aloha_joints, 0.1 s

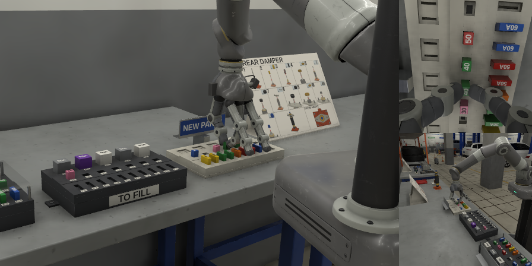R joints -31 52 -45 88 22 68 118, 669 15 915, -2 0 -100, -95 -31 2, 4, tips 0 -14 174, 30 112 167, 0 13 177, -30 114 166. Torso joints 778. Camera -499 547 1317, 89 -35 -29, -35 -94 4
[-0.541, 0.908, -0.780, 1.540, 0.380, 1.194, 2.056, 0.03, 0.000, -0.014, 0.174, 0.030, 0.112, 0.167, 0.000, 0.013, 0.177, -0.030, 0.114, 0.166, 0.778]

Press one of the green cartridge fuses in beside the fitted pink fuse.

[-0.547, 0.889, -0.791, 1.536, 0.358, 1.219, 2.056, 0.00, 0.000, 0.017, 0.156, 0.030, 0.109, 0.170, 0.000, -0.036, 0.143, -0.030, 0.106, 0.171, 0.778]
